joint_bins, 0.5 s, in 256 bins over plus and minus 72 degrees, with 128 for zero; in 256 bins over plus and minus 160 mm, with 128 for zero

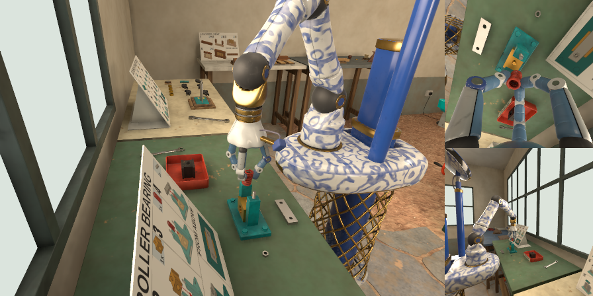R joints -16 25 24 99 -10 58 44, 434 264 142, -1 1 -100, 100 0 -1, 14, tips 0 -25 148, 8 6 138, -8 6 137. Torso joints 532. Base. Camera 624 802 508, -21 -86 -46, -97 22 2

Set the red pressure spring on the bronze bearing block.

128 130 127 129 127 125 128 1 128 128 128 128 128 128 128 128 128 128 128 128 128
